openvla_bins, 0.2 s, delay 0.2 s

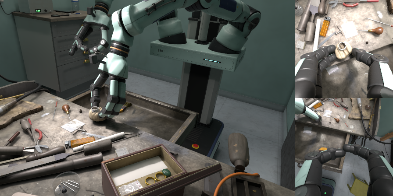R -238 -184 851, -24 96 -12, -94 -20 29, 33, tips 0 -7 158, 15 6 159, -15 90 178. L -147 34 663, -32 94 10, -66 -30 69, 45, tips 0 34 176, 15 -33 178, -15 -33 178. Camera 453, 6 -89 -45

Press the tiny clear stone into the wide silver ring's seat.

128 128 128 128 128 128 54 128 128 128 128 128 128 128 128 128 128 128 128 128 128 128 51 128 128 128 128 128 128 128 128 128
